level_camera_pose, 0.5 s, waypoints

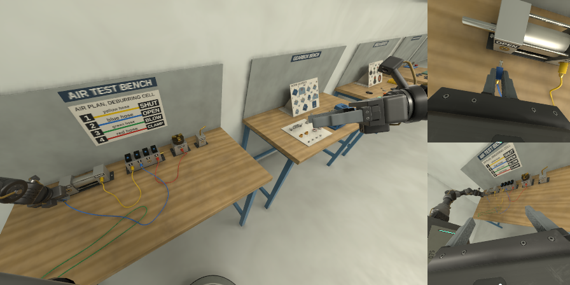R 247 189 296, -85 44 30, 49 41 77, 110. L -734 674 349, -21 91 37, 87 0 50, 13. Base. Camera 736, 0 66 75, 100 0 0
R562547324415544530549541577110 L317668337479591537587500550013 B500500500

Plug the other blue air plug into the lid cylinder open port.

L315670341479590537587500550000
